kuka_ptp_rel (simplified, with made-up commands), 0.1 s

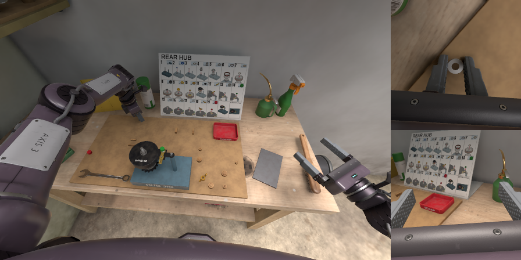R joints 38 107 -100 124 54 24 -109, 414 -334 214, 86 51 0, 51 -86 0, 110. L joints 86 19 -133 26 -53 42 -120, 676 334 27, 9 -13 -99, -80 -60 0, 21. Torso joints 797. Base. Camera 132 5 623, 63 5 -78, 8 -100 0

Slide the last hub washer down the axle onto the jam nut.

L: PTP_REL {A1 2.22, A2 1.96, A3 1.34, A4 3.43, A5 -1.69, A6 -1.76, A7 -0.63}
L: GRIP(14.7)
